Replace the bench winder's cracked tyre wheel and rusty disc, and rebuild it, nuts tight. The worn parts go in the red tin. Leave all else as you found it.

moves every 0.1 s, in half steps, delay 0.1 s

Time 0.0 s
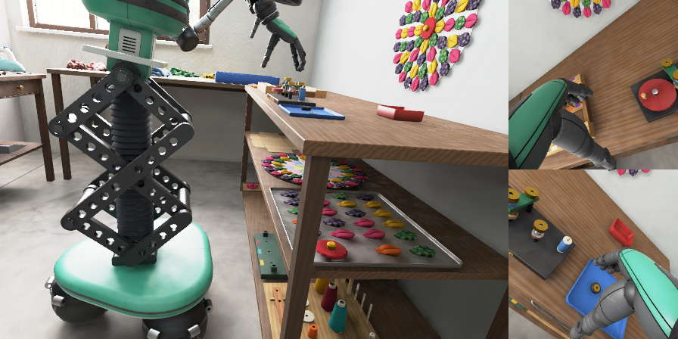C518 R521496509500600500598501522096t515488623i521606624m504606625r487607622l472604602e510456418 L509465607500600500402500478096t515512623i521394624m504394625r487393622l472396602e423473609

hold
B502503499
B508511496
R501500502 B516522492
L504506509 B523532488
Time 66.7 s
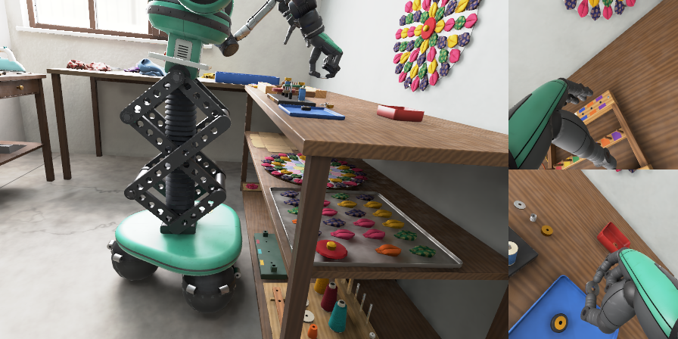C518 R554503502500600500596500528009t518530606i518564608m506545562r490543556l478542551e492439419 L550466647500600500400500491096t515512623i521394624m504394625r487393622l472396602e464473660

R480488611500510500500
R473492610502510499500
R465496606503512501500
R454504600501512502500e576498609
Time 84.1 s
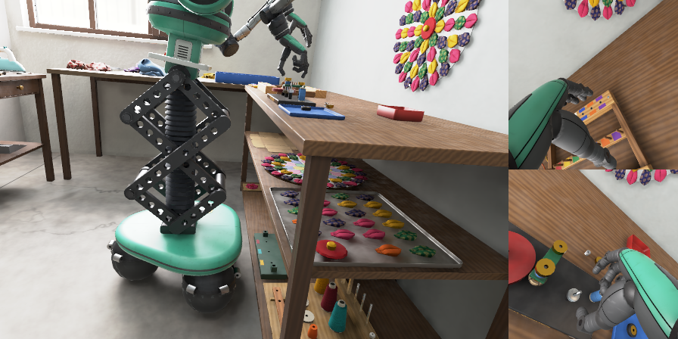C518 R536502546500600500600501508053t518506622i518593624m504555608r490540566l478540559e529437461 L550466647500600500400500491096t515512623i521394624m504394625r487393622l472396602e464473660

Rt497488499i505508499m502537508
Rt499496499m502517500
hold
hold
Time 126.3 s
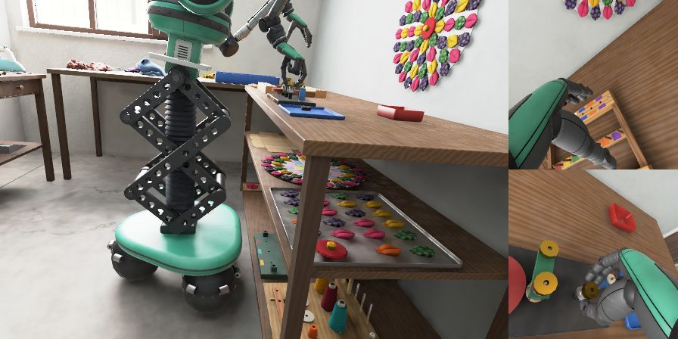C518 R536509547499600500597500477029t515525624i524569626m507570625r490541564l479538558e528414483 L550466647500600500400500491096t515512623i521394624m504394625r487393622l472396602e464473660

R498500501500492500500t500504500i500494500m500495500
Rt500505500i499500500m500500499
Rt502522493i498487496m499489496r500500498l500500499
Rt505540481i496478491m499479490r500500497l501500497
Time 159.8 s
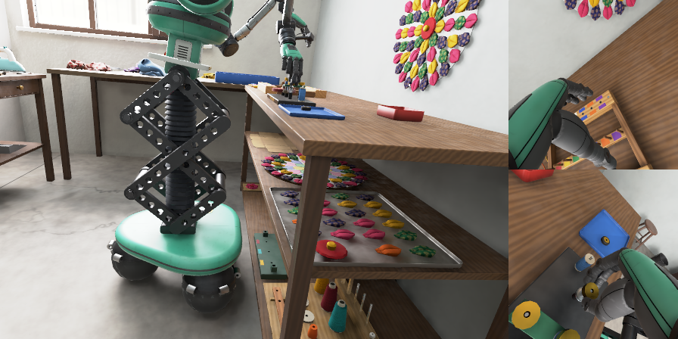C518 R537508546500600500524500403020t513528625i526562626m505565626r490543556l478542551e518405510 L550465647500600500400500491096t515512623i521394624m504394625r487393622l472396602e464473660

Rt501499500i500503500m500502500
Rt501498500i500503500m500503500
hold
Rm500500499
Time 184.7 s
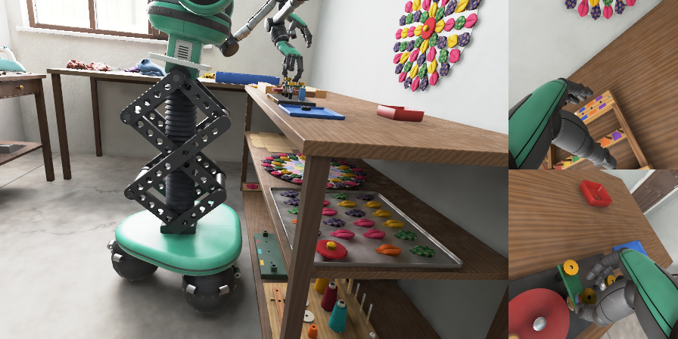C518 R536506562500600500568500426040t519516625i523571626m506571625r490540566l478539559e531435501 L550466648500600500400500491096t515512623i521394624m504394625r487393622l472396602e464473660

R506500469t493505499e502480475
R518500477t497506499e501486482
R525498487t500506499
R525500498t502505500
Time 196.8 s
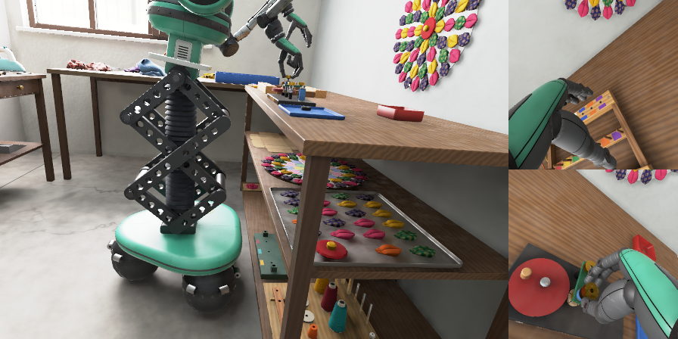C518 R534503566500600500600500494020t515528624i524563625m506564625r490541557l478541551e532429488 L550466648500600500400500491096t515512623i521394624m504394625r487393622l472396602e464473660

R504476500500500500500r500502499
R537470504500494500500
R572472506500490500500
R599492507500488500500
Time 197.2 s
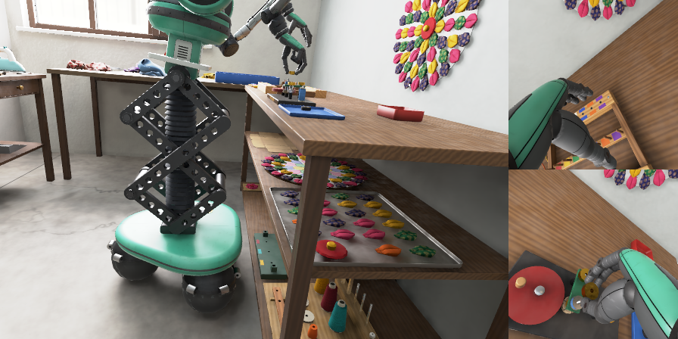C518 R540499566500600500600500497020t515528624i524563625m506564625r490543556l478542551e532427486 L550465647500600500400500491096t515512623i521394624m504394625r487393622l472396602e464473660

R613518510500490500500i499493498m500494498
R611548509500492500500t502515496i499492498m500493498e504530500
R597570508502490499500t502517495i498491497m500492497e505536511
R568582506501492497500t502518495i498490497
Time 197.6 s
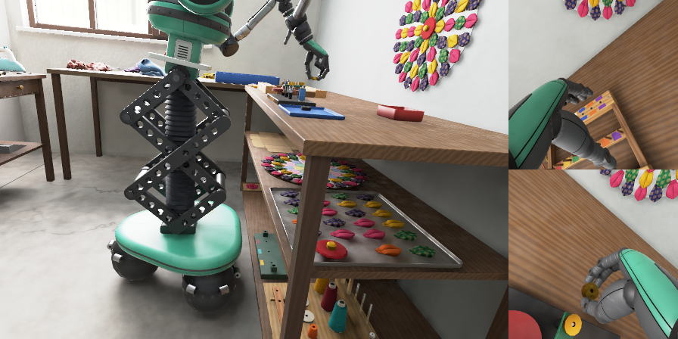C518 R563505568499600499600501505020t515528624i524563625m506564625r490543556l478542551e532431484 L550465647500600500400500491096t515512623i521394624m504394625r487393622l472396602e464473660

R538586501501494497500t502519494i498489496m500490496
R515572500i499489497
R502554499
R498538501
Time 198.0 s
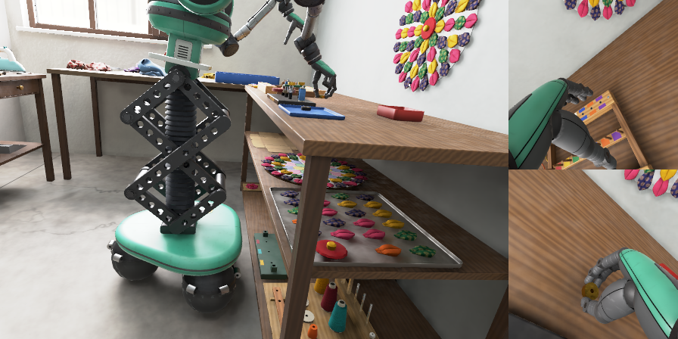C518 R571521568500600500600500509019t515529624i524562625m507564625r490543556l478542551e533441486 L550466647500600500400500491096t515512623i521394624m504394625r487393622l472396602e464473660

R498528501500500500500t502513497i498493498m499493498e500510509
R498516501
hold
Rt502516496i499492498m500493497
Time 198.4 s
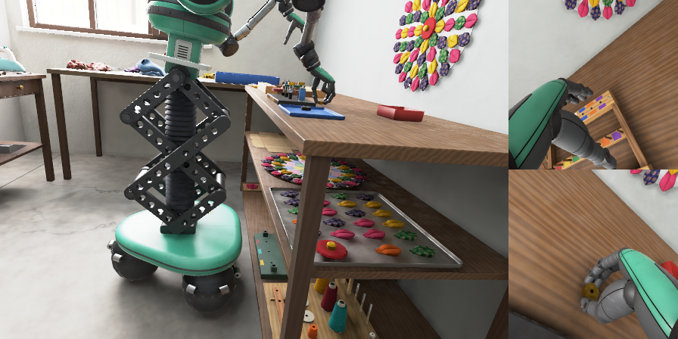C518 R571526568500600500600500509020t515528624i523562625m506563625r490543556l478542551e533444488 L550465647500600500400500491096t515512623i521394624m504394625r487393622l472396602e464473660

R497502499t502517495m500492497
Rt502518495i499491497
R498500501t502517495
R498498501t501512497i499494498m500494498
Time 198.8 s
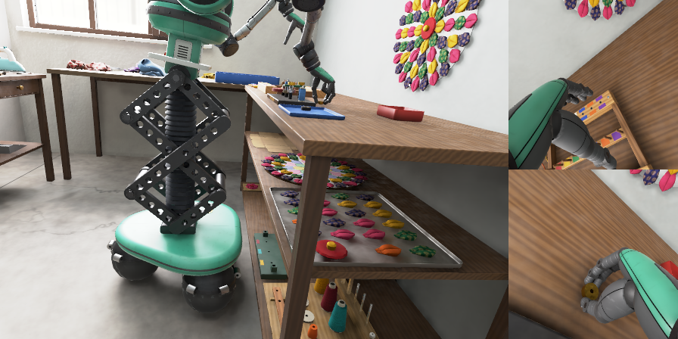C518 R571526568500600500600500509019t515528624i524562625m506563625r490543556l478542551e533444488 L550466647500600500400500491096t515512623i521394624m504394625r487393622l472396602e464473660

Rt501504499i500498499m500498499
Rt500499500i500501500m500501500
Rt500499500i500501500m500501500
Rt500499500i499502500m500502500
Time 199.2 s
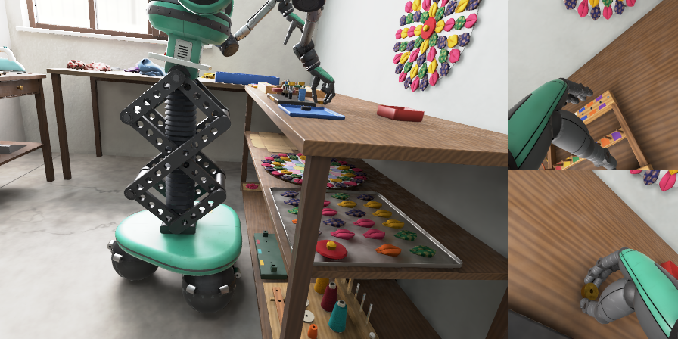C518 R571526568500600500600500509023t515526624i524563625m507564626r490543556l478542551e533444488 L550466647500600500400500491096t515512623i521394624m504394625r487393622l472396602e464473660

Rt500498500i500503500m500502500
Rt500495500i500507500m500506500r500499501l500499501
Rt500496500m500505500r500497503l500500503
Rt500499500i500504500r500498506l500499504
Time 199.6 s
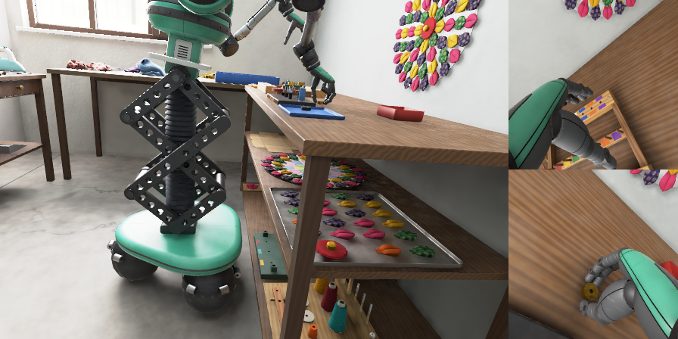C518 R571526568500600500600500509030t515523624i524568625m507569626r490542556l478541551e533444488 L550466647500600500400500491096t515512623i521394624m504394625r487393622l472396602e464473660

Rr500499504l501497504
Rr500500503l501498505
Rr500500502l500500503
Rl500500503
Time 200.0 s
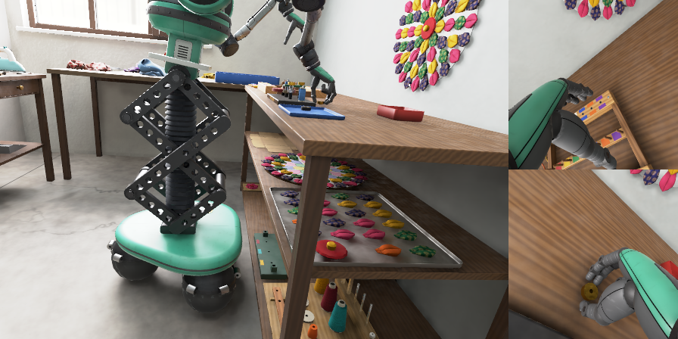C518 R571526568500600500600500509033t515523624i524571625m507571626r490540562l479539557e533444488 L550466647500600500400500491096t515512623i521394624m504394625r487393622l472396602e464473660

Rr500500502
Rr500500502
R499498498r500500502
R499488498r500500502
R500476500
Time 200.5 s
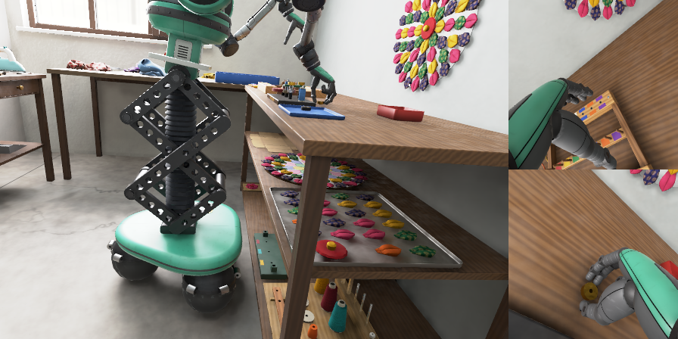C518 R570525568500600500600500509033t515523624i524571625m507571626r490540565l478539559e533444488 L550466647500600500400500491096t515512623i521394624m504394625r487393622l472396602e464473660

R500468500
R498460501500502500500
R493446499500514500500
R484432498500530500500e498464512
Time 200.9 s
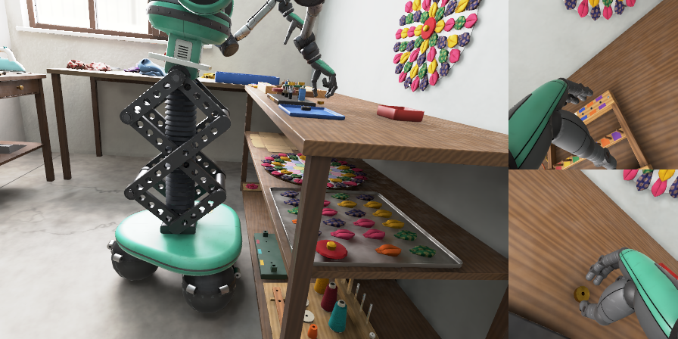C518 R570518568500600500600500507033t515523624i524571625m507571626r490540566l478539559e533441486 L550466647500600500400500491096t515512623i521394624m504394625r487393622l472396602e464473660

R462426497500544500500e497460523
R437432497500554500500e495466528
R420454496498562501500
R413480494499566503500
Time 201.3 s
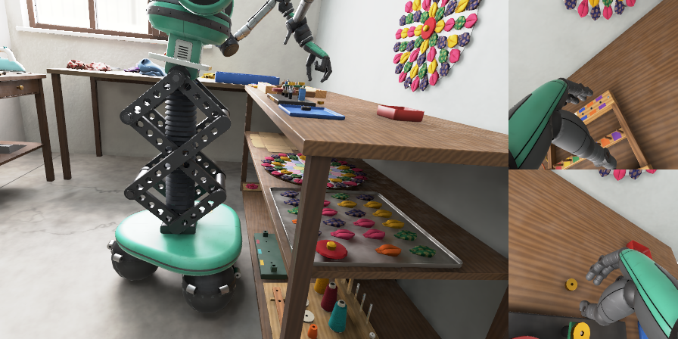C518 R561503567501600501596500472033t515523624i524571625m507571626r490540566l478539559e533433490 L550465647500600500400500491096t515512623i521394624m504394625r487393622l472396602e464473660

R433506496499560503500
R463518496498546501500
R484516498498526501500
hold
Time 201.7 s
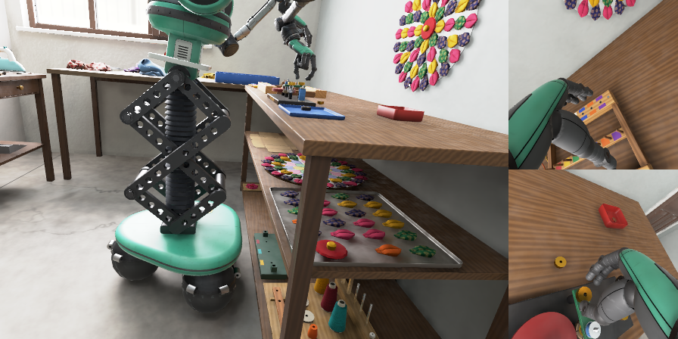C518 R549504567500600500578500437033t515523624i524571625m507571626r490540566l478539559e532436499 L550466647500600500400500491096t515512623i521394624m504394625r487393622l472396602e464473660

hold
hold
R500506500500490500500t500503500i500498500m500498500
R500514500500478500500t500508498i499496499m499495498r500500499l501500499e502492488
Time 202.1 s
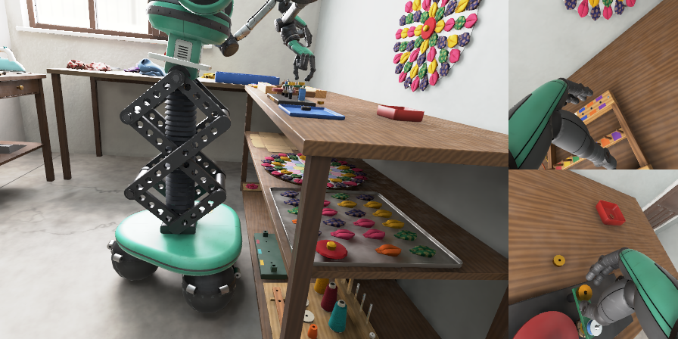C518 R548504567500600500578500437033t515523624i524571625m507571626r490540566l478539559e532437500 L550465647500600500400500491096t515512623i521394624m504394625r487393622l472396602e464473660

R500520500500474500500t500501500i500499500m500499500r500500501l500500501
R497522499500476500500
R499514498500484500500m500502501l500500501
R500504500
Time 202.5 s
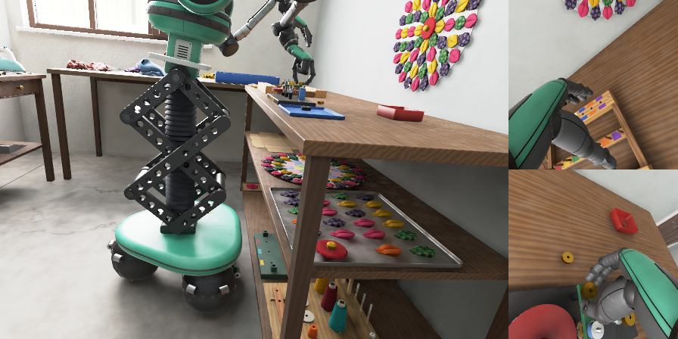C518 R548509567500600500587500451028t515525624i524569625m507569625r490540566l478539560e532437497 L550465647500600500400500491096t515512623i521394624m504394625r487393622l472396602e464473660

hold
Rt500503500i500497500m500497500
Rt500505500i500495500m500495500
Rt500505500i500495500m500495500
Rt500505500i500495500m500500499
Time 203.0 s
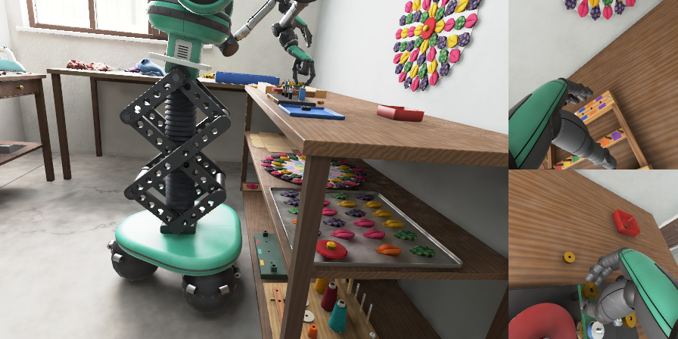C518 R548509567500600500588500453025t515527624i524567625m506568626r490540567l479539560e532437497 L550466647500600500400500491096t515512623i521394624m504394625r487393622l472396602e464473660

Rt501510497i499495498m500494497r500500499l500500499
Rt503531488i497485495m499484493r500500497l500500497
Rt505538482i497480492m499481492l501500497
Rt505537482r500500497
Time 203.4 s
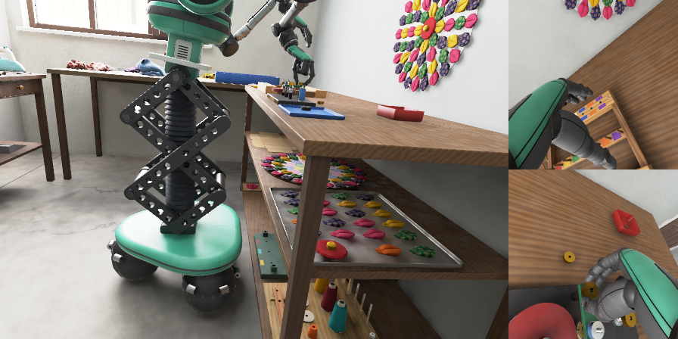C518 R548509567500600500588500452019t515530624i523565625m506564624r491540565l479539558e532437497 L550466647500600500400500491096t515512623i521394624m504394625r487393622l472396602e464473660

Rt505538482i497479492m500482493r500500497l501501497
Rt505536482
Rt505534484i496481493m500483493r500500497
Rt505532486i497482493m500485493r499500497l500500498
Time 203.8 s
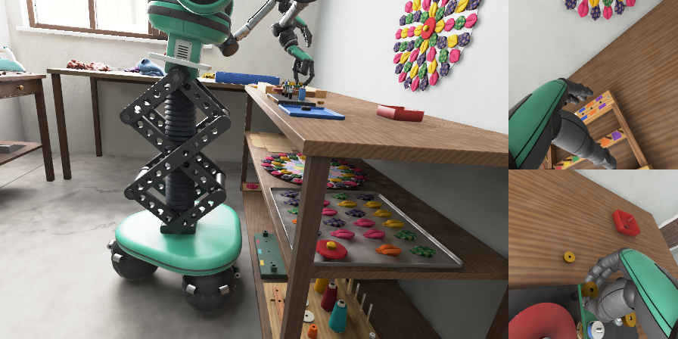C518 R548509567500600500588500453018t514531624i524564625m506563625r491540561l479540555e532437497 L550465647500600500400500491096t515512623i521394624m504394625r487393622l472396602e464473660

Rt504529488i497484494m500487494l500500498
R500500500500498500500t504526490i498485495m500489495r500501497l500500498
R500500500500486500500t503524491i498486496l500501498
R500500500500474500500t503523492i498487496m499490496r500501498
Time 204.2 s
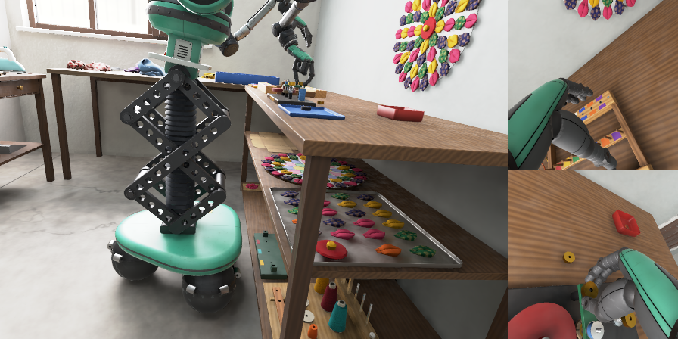C518 R548509567500600500589500454018t515530624i524564625m506564625r490540558l479540553e532437497 L550465647500600500400500491096t515512623i521394624m504394625r487393622l472396602e464473660

R501500497500468500500r499501499
R501500497500466500500t502524491i497486495m500489496r499501499l500501499
R501500497500466500500
R501498497502468499500t500529488i498484494m500489495r500502499e501486471
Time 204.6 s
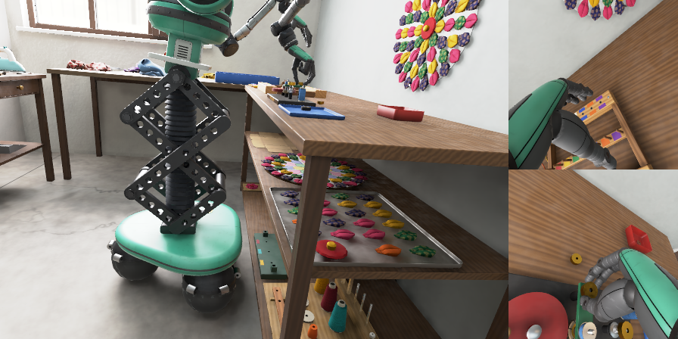C518 R548509566500600499597500477018t517530624i524564625m506563625r490542557l478542551e533435492 L550466647500600500400500491096t515512623i521394624m504394625r487393622l472396602e464473660

R501498497502480499500t500527490i498485495m500490496
Rt500530487i498483494m500488494
Rt501534485i497481493m500486494
Rt501537482i496480492m499485492
